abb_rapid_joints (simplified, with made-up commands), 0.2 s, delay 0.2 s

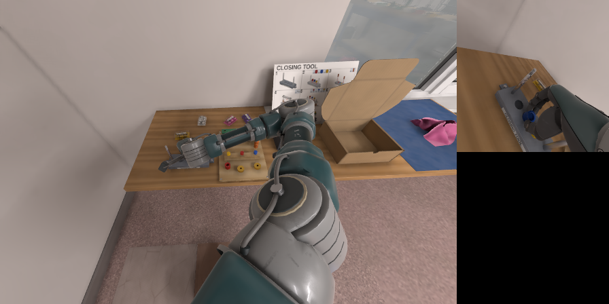R joints 51 73 -74 127 19 -75 86, 475 -302 44, 17 -10 -98, 92 -35 19, 17, tips 15 29 124, 24 60 125, 6 62 125, -10 42 56, -22 42 51. Torso joints 629. Base. Head -54 50. Camera 85 -88 570, 39 -50 -77, -80 -59 -2
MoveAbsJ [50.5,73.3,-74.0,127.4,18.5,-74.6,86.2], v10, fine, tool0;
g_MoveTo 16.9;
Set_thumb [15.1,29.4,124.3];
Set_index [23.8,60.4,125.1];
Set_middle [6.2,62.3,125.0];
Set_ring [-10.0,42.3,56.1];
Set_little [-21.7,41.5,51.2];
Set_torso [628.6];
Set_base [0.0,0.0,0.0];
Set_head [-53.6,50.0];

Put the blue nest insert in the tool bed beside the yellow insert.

MoveAbsJ [55.8,71.9,-73.4,122.2,34.6,-74.7,77.7], v150, fine, tool0;
g_MoveTo 2.0;
Set_thumb [16.0,42.3,120.7];
Set_index [22.5,53.3,122.9];
Set_middle [6.0,55.2,122.1];
Set_ring [-10.1,42.5,55.7];
Set_little [-21.2,40.8,51.5];
